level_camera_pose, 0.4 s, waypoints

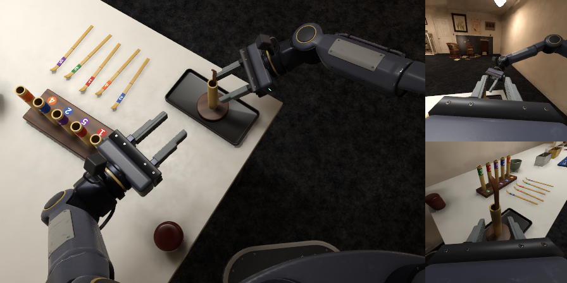R 20 790 410, -85 47 -22, -25 0 97, 50. L -77 623 243, 69 8 72, 72 4 -69, 40. Camera 901, 0 94 33, 100 0 0
R505698353415547478475500597050 L481656311569508572572504431040

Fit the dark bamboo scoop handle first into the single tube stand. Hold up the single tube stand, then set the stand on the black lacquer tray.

R523686357415547477474500597050
